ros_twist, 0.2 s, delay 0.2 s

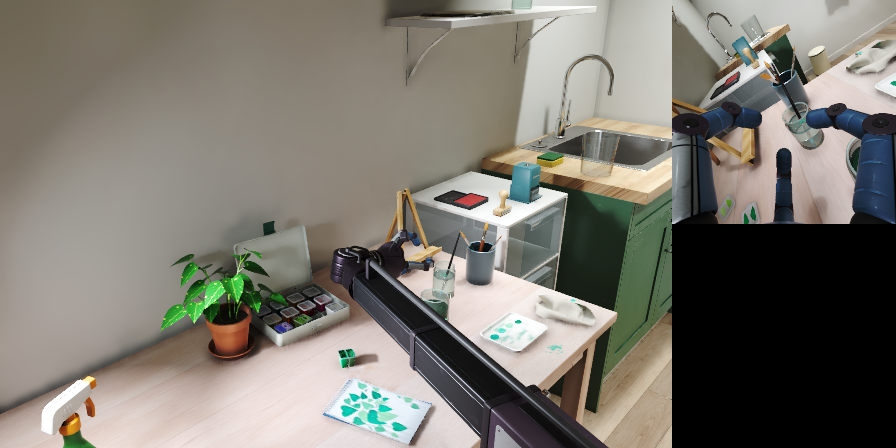R 834 -538 147, -15 -97 -18, -48 23 -85, 50, tips 0 -33 134, 29 17 134, -29 16 134. Camera -3 564 803, 67 -64 -38, -70 -72 -2

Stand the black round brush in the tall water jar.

finished: true
